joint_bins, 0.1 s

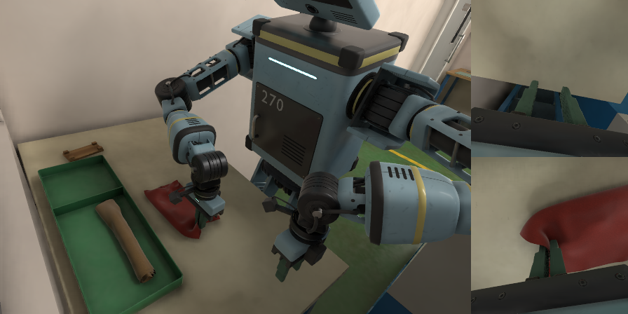R joints 76 6 -93 87 66 -86 77, 381 35 864, 1 -4 -100, 10 -99 4, 5. L joints 113 65 -123 125 83 -70 -31, 343 311 962, 1 0 -100, -100 1 -1, 38. Torso joints 512. Base. Camera 711 464 1465, -58 -59 -55, -77 62 15

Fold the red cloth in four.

130 130 130 133 130 125 129 15 128 128 128 128 128 128 128 88 128 128 128 128
